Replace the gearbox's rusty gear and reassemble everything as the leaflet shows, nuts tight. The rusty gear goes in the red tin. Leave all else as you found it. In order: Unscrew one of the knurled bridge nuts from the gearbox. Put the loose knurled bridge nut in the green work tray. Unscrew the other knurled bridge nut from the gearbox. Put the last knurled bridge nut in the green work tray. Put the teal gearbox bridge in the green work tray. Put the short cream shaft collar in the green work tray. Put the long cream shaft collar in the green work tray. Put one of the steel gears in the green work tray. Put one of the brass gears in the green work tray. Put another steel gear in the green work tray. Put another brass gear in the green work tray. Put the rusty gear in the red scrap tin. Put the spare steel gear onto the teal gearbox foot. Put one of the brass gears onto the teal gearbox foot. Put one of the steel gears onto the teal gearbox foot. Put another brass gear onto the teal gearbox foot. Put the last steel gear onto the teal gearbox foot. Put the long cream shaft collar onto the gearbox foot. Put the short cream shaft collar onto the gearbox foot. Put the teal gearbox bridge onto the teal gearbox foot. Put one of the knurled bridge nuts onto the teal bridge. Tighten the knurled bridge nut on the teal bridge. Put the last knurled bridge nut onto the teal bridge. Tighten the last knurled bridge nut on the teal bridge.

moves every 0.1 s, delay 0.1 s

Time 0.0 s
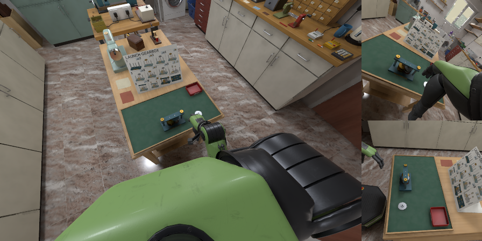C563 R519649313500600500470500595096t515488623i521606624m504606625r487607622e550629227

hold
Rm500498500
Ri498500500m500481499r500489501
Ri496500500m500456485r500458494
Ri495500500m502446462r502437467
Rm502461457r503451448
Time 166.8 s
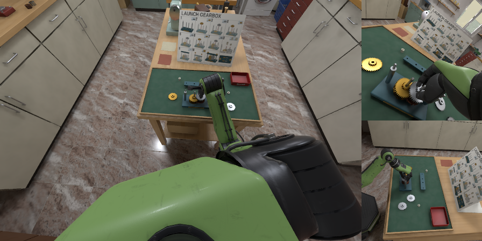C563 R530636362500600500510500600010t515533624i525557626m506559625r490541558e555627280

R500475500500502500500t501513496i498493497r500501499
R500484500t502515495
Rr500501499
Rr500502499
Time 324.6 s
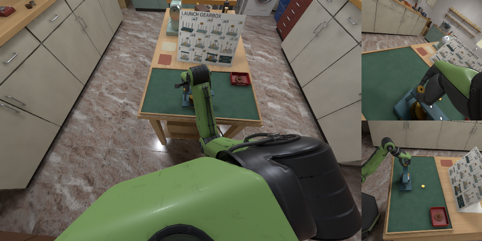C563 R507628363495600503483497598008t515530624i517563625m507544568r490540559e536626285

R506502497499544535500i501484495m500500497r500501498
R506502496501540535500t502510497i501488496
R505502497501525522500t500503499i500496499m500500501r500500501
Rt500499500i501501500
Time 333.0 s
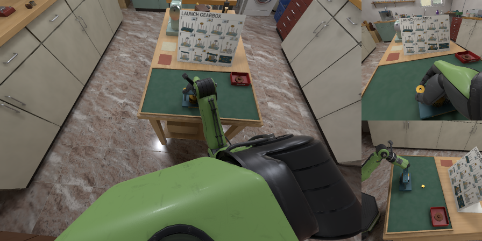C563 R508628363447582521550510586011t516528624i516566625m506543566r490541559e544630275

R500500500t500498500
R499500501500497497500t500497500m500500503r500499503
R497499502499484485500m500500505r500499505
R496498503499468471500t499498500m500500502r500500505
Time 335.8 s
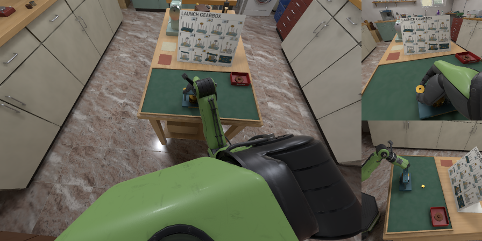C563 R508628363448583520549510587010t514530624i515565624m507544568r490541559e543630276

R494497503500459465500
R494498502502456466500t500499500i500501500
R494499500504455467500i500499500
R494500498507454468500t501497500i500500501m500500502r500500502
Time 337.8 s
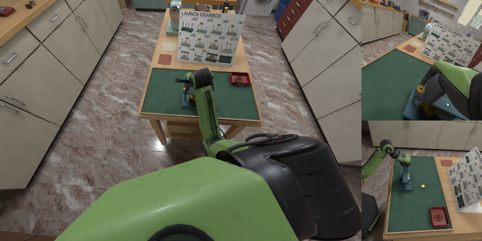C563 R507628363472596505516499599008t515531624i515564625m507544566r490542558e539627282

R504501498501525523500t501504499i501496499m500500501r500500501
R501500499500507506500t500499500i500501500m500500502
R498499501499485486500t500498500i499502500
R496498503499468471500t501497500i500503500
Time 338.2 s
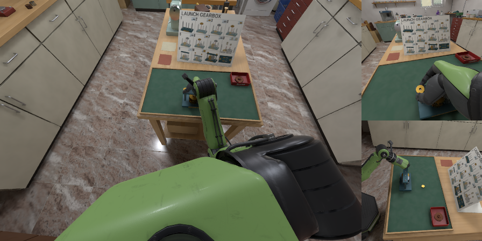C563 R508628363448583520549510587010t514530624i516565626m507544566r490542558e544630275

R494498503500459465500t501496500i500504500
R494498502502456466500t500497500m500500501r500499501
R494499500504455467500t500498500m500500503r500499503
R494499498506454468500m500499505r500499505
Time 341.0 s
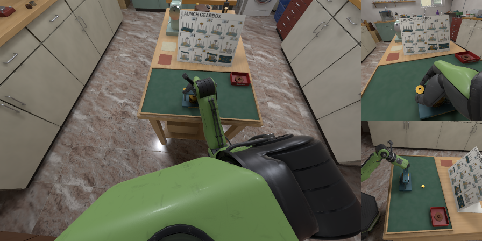C563 R508628363447582521550510586014t514527624i515567625m506544567r490541558e544630275

hold
R499501500i500502500
Rt501499500m500500502r500499504
Rt501498500m500499504r500499505
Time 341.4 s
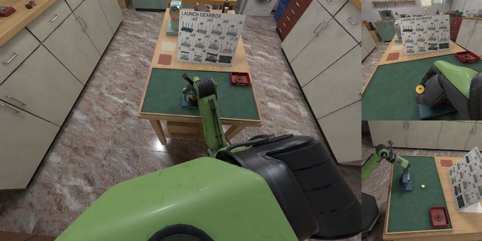C563 R508628363447582521550510586015t514526624i515569625m506544567r490541559e544630275

Rm500498504r500499505
Rm500499503r500500504
R498499501500491492500t500499501m500500502
R496498502499475477500m500501502
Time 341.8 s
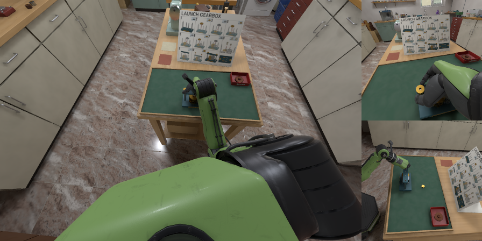C563 R508628363448583520549510587016t515525624i515570625m506542572r490540565e544630275

R495497503499463467500
R494498503501458465500m500501502
R494499501503456467500
R494499499506454468500
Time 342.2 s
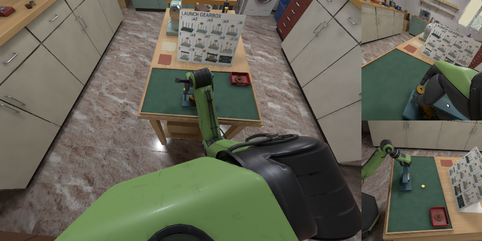C563 R507628363484599503499497600018t515524625i515570625m506543574r490540566e538627283

R494500498508454469500
R495501497511454469500
R496502495514455470500t500506500i500497501
R497502494516456470500
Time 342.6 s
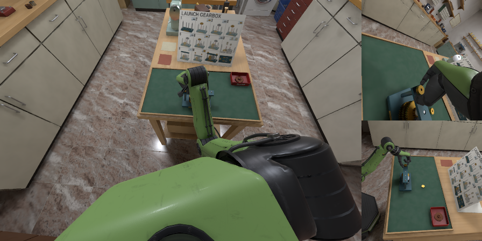C563 R507628363523595520436500577017t515524625i515570625m506543574r490540566e532626284

R498502495514466476500t500505500i500495500
R499501498507483488500t500503499i500496499
R500500502498505503500t500508498i500491498m500500498r500500499
R501498505489525518500t501514496i502486496m500500497r500500497
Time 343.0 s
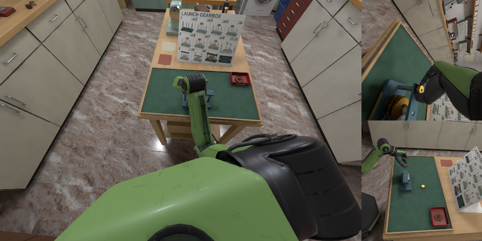C563 R506628363534583545413510548010t516529625i515565625m506543574r490540566e529628278

R502498505485539527500t501516496i502486496m500500497
R503498505485544530500t501516495i502486495m500500497r500500497
R505498504487546530500t503517494i502486495m500500497r500500497
R505499503490546531500m500500497
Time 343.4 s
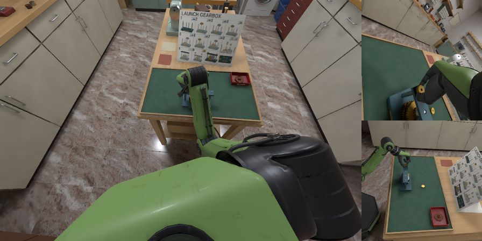C563 R507628363515598511451498587008t513530624i516563625m506543570r490540562e532626284

R506500501494546532500t505516495m500500497r500501497
R506500499496545533500m500500497
R506501498498544534500
R505502497500543536500t503513496i501487496m500500497r500501497
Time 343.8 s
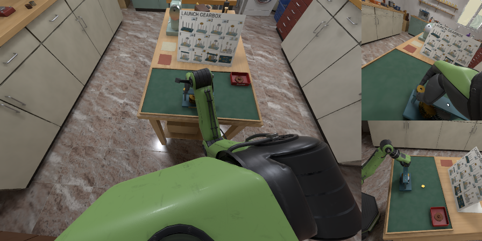C563 R507628363472596505516499599008t514531624i516564625m506543566r490541559e538627283

R505502497501533529500t502507498i501494498m500500499r500500499
R503501498501516515500t501500500i501500500m500500501r500500501
Rt500499500i500501500
Rt500497500i499502500
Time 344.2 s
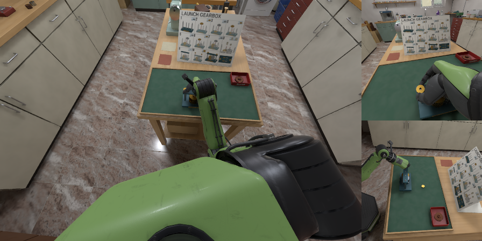C563 R508628363447582521549510586009t514530624i517565625m506543565r490542558e544630275

Rt500497500i499503500
R500500500i500503500
Ri500503500
R498500501499492493500
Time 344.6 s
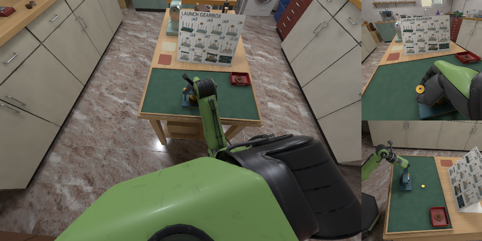C563 R508628363447582521549510586013t514527624i516567625m506543566r490542559e544630275

R496498503498478480500t501498500m500500502r500499502
R495497504499467471500m500500505r500499504
R495498503500462468500t501498500i499500500m500500506r500499505
R495499501502460469500t501504500i499497500m500500506r500499505
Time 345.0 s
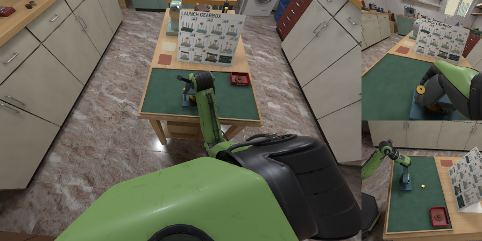C563 R507628363470595506519500598016t514525624i516569625m506543570r490541562e540628281

R495499499504459471500t500504500
R496499499504468478500i500497500
R498499499503484489500t500503500i500496500
R500500500500504503500t500498500
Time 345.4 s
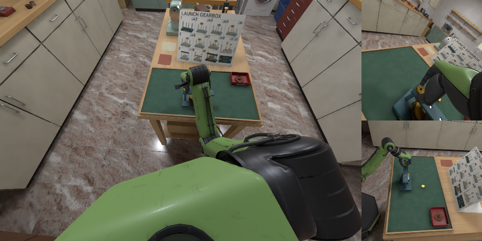C563 R507628363504600505469497595011t515528624i515566625m507543574r490540566e535626286

R502500500497524517500t501505499i501495499
R504501500495537526500t502519494i503483494m500500497r500501498
R506501499496540530500t504531488i505472487r500500497
R505501498499539531500t504532486i505469485m500500497
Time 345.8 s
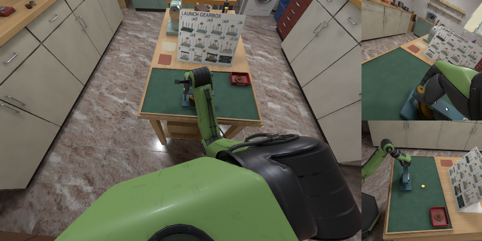C563 R507628363479598503506498600008t514531623i516563625m507543572r490540564e537627284

R505502497501538533500t505533486i505469485m500500497r500500497
R505502497501529527500t503517494i502483494m500500499r500501499
R503501498500515513500t502499500i499500500m500500502r500500501
Rt502498500i499501500m500500502r500500502
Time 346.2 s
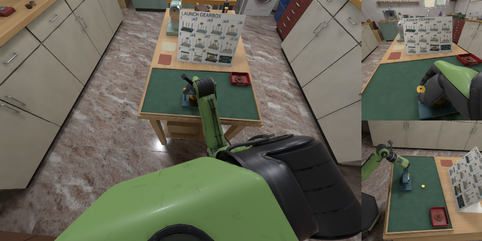C563 R507628363447582520549510587007t512531623i516564625m507543570r490541562e543630276

R501500500500501500500t502497500i500502500
Ri500502500
R500500500500500500500
R500500500
hold
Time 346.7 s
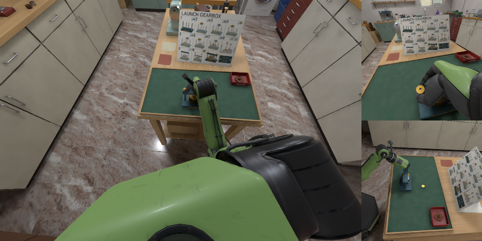C563 R508628363447582521550510586012t513528623i516566625m507543572r490541563e544630275

hold
R499491501499494494500t500498500i500503500
R500484503499489488500t500496500i500505500
R510486513497492486500t501495501m500500501r500500501
R523495525495498487500t501495501i499503501m500500502r500500502
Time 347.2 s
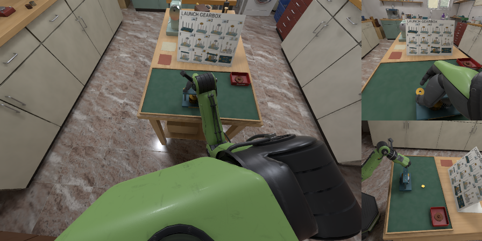C563 R508624364454587515542506590017t513525623i516570625m507543572r490541563e542628279

R537498539494504488500
R546499547493507488500t501498500
R550499551494506487500i500501500m500500501r500500501
R549502548495502487500
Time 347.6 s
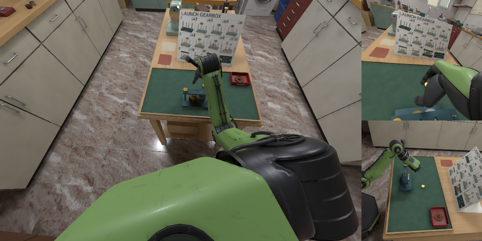C563 R524624381472595509549506587022t515521624i515572626m507543573r490541565e548621296

R539520537497494486500
R526538524498486486500
R512544512498480486500
R503537504498479487500
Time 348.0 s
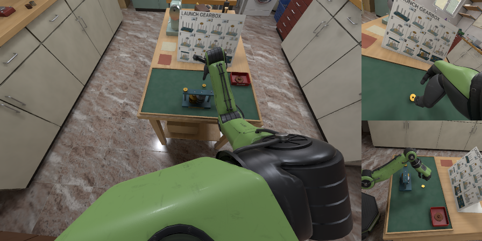C563 R539634395491600502538502592022t515521624i515573626m507543574r490540566e553613305

R499522500499486492500
R499508499
hold
hold
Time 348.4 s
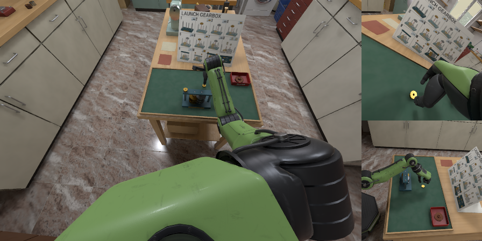C563 R539642395500600500523500597022t515521624i515573626m507543574r490540566e553615303

hold
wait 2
R500509499t500503500i500496499
R500518499500499500500t501507499i501492498m500500498r500500498
R500523499500498500500t500502500i500497500m499500500r501500500
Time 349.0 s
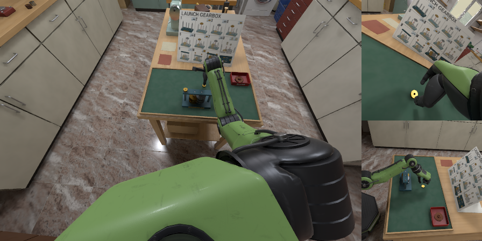C563 R539645395500600500523500597020t515522624i515571625m507543574r490540566e553615303

R500521500t500498501i500502501r500500501
R500517500i499504501r500500501
R500511500501499500500t500503500i500497500
R500505500t500506500i500495500
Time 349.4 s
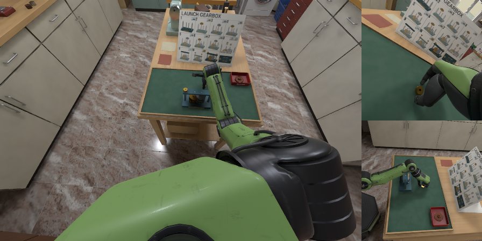C563 R539653395500600500521500598020t515522625i515571626m506543574r490540566e553617301

R500501500500500500500t500506500i500495500
Rt500505500i500495500
R500500500t500505500i500495500
Rt499500500i500497500
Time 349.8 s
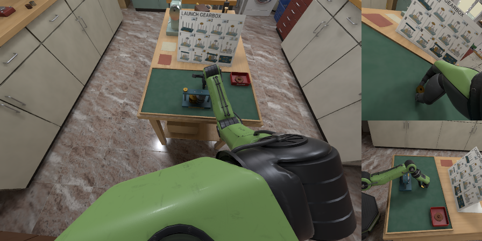C563 R539653395500600500520500598010t515529625i516565626m506543574r490540566e553617300

Rt500504499i500496499
Rt501508497i501491497m501500497r500500497
Rt501511497i501490497
Rt501511497i501489497m500500497r500500497
Ri501490497m500500497r500500497
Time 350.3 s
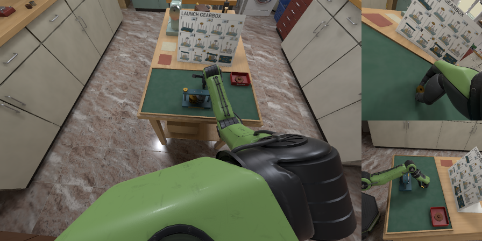C563 R539653395500600500520500598009t515530624i516563625m507543572r490541564e553617300

R500499500m500500497
R500496500m500500497r500500497
R500491500
R500479500500501500500m500500497r500501497
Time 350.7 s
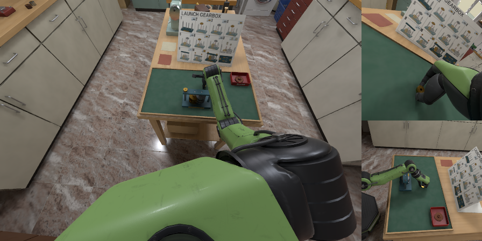C563 R539653395500600500521500598009t515530624i515563625m507543568r490541560e553617300

R500468500500502500500
R499456500500503500500m500500497r500501498
R499448499500503500500
R500444497500504500500m500501498r500501498
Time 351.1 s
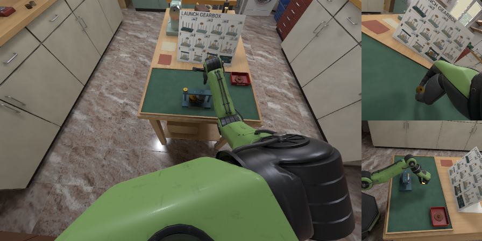C563 R539641395500600500523500597009t515530624i515563625m507544565r490542557e553615303

R501447491499504500500
R502463472499505500500
R504480452500506500500
R505494439500506500500
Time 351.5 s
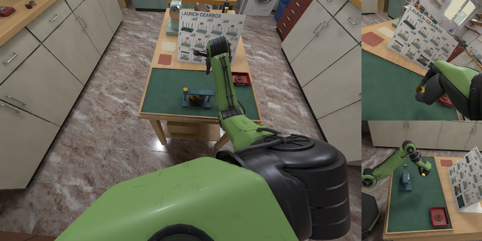C563 R540620390500600500529500596009t515530624i515563625m507544563r490543556e554611307

R505498438499506500500
R504501448499504500500
R502502464500502499500
R501502481
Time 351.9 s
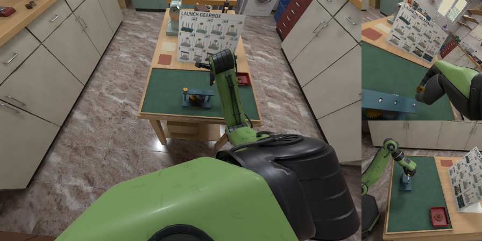C563 R542618368500600501536499593009t515530624i515563625m507544563r490543555e562618295

hold
hold
hold
hold
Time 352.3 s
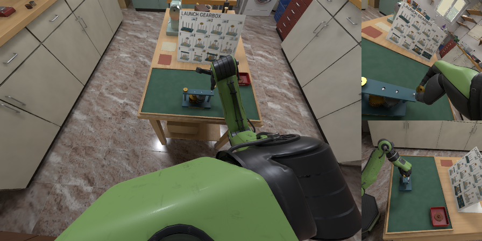C563 R543618361500600502537498593009t515530624i515563625m507544563r490543555e564620292

hold
hold
R500512500499500500500
R500523501499499500500
R500520500499499500500
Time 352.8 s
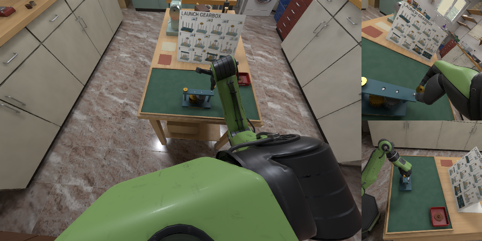C563 R543620361500600501537499593009t515530624i515563625m507544563r490543555e564620291

R500509500
R500505500
R499506500
hold
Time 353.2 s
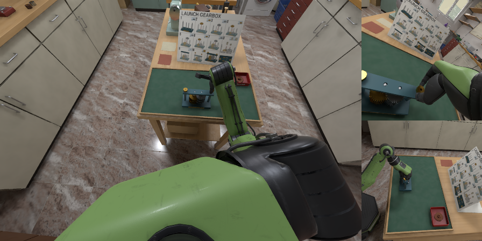C563 R543626361500600500536500593009t515530624i515563625m507544563r490543555e565622288

R500501500500500500500
hold
hold
R501501498506512508500t500515496i502485496
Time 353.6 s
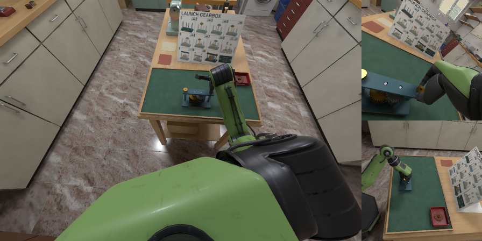C563 R543627361500600500536500593009t515530624i515564625m507544563r490543555e565622287

R503502496512524517500t500516495i503484495
R504502496514529522500m500501500
R504502496514530524500t502511497i502486496r500501500
R503503495515529526500t502509498i501489497
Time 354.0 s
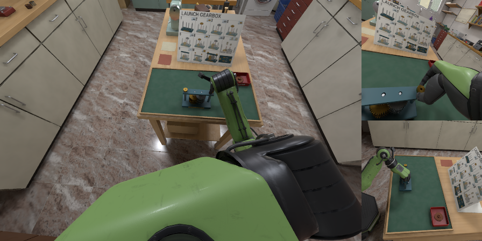C563 R543627361482597515560498580008t514531624i516564626m507545563r490543555e570623281

R503503495514526525500t502506499i501492498
R502502497509516516500t500502499i500497499r500499500
R500501499502504504500t499500500i500501500
R497499502492487486500t499499500i500502500
